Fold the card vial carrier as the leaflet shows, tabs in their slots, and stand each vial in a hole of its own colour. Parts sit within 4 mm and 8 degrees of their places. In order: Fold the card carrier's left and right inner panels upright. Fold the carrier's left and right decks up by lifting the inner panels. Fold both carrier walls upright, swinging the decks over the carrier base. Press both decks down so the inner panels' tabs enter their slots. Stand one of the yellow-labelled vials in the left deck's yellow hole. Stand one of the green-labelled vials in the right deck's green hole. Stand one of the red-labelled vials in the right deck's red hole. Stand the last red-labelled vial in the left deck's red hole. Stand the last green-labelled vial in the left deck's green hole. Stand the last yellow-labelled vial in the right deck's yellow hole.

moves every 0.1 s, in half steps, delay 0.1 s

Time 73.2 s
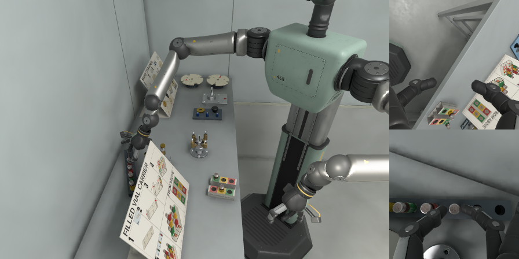C538 R421722481450584482465500594016t500482645i523603629m500516647r477603629e485612548 L570704382455588486421454459054t500537633i523398629m500465634r477397629e667614361

Rt500503499m500495498
Rt500509497i500497502m500488495r500495504
Rt500513495i500494505m500481492r500493506
R502494500t500513495i500494505r500492506
R502480500i500494505r500495504
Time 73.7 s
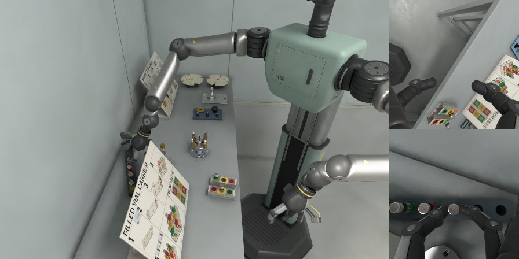C538 R421723481450584482465500594013t500484644i523600632m500514646r477597634e485612548 L570704382455588486421454459054t500537633i523398629m500465634r477397629e667614361

R502460500i500494505r500496503
R504436503498498500500i500493505
R509420506500494500500i500493505m500482493r500499501
R523400508500490500500
R537386506500486500500i500495503
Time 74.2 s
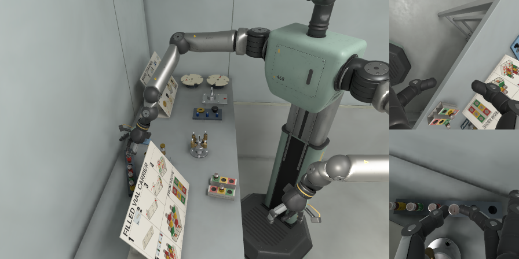C538 R422710482450584480463500593012t500484644i523591639m500514646r477590639e486606554 L570704382455588486421454459054t500537633i523398629m500465634r477397629e667614361

R560386504500482500500
R581402500500480500500
R599424490500478500500i500498501e517472541
R613446479500478500500
R623470468502478498500i500497501
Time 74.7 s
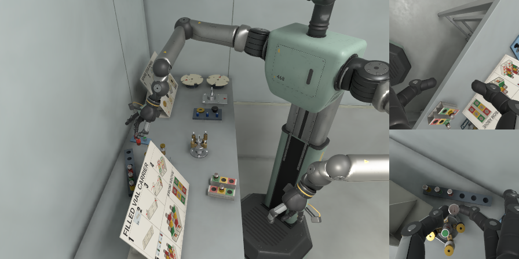C538 R443681481454584471446500584012t500484644i523585642m500514646r477589640e492594572 L570704383455588486421454459054t500537633i523398629m500465634r477397629e667614361

R624490462502480498500
R621506458500482500500i500497501
R623516454500484500500i500496502e482492452
R619524455500484498500e474492429
R619530455500486498500
